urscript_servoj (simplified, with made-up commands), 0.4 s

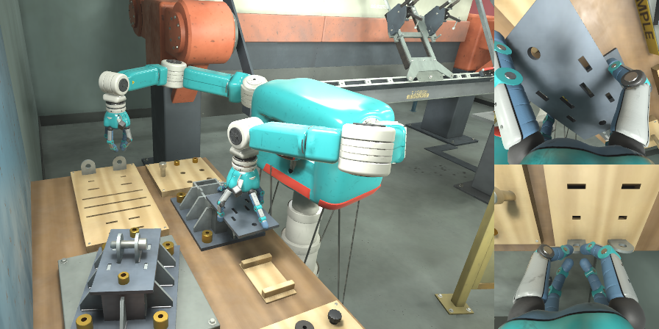R joints 76 72 -64 87 -86 93 -95, 511 -397 91, 0 0 -100, 58 -81 0, 19, tips 0 -16 123, 16 0 123, 0 16 123, -16 0 123. L joints 100 52 -85 116 -78 78 82, 388 127 87, 0 0 -100, 100 -2 0, 102, tips 0 60 123, 100 0 105, 0 -56 123, -100 0 105. Torso joints 401. Base. Camera 903 791 616, -56 -71 -43, -80 59 7
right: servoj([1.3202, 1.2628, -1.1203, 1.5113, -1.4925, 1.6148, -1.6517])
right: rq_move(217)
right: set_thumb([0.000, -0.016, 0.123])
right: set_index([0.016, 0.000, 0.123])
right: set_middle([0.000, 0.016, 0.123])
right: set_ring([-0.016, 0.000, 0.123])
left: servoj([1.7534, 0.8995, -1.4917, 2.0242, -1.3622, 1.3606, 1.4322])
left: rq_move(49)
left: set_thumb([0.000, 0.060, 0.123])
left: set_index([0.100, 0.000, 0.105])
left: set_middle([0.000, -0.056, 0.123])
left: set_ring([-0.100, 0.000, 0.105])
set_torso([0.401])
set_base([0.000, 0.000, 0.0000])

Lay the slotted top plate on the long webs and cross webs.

right: servoj([1.3188, 1.2650, -1.1200, 1.5147, -1.4921, 1.6137, -1.6505])
right: set_middle([0.000, 0.017, 0.123])
left: servoj([1.8322, 0.6216, -1.4592, 1.8655, -1.3265, 1.3735, 1.5662])
left: rq_move(79)
left: set_thumb([0.000, 0.030, 0.122])
left: set_index([0.098, 0.000, 0.106])
left: set_middle([0.000, -0.015, 0.116])
left: set_ring([-0.101, 0.000, 0.104])
set_base([0.000, 0.000, 0.0004])
